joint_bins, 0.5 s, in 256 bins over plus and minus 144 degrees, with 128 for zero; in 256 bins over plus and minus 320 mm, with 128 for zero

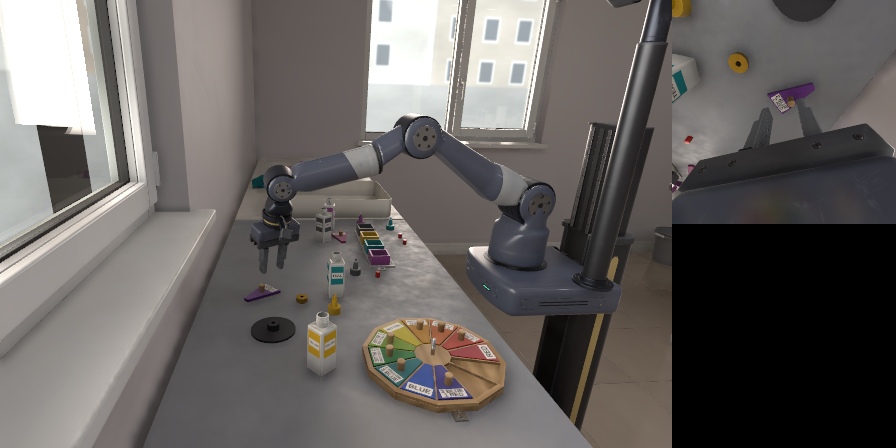R joints -7 68 36 -11 72 -112, 727 44 95, 11 -17 -98, 84 54 0, 37. Torso joints 501. Base. Camera 678 1009 531, -11 -94 -32, -99 10 3

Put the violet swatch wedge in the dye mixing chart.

130 134 120 128 129 126 87 128 128 128 128
